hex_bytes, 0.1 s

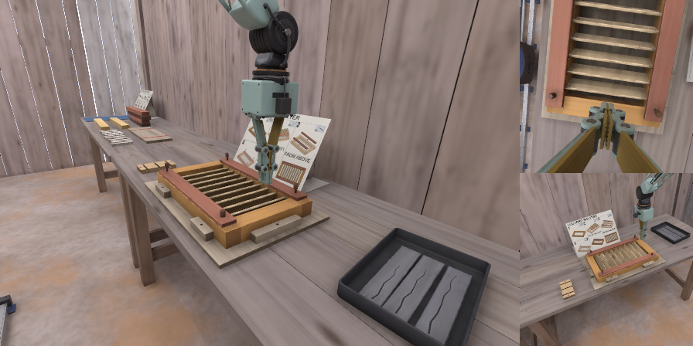R 22 246 660, -2 100 -1, 79 2 61, 0. Camera 388, 1 34 94, 100 -3 0

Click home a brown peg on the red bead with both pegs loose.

7FF93E7FD800800800FFB
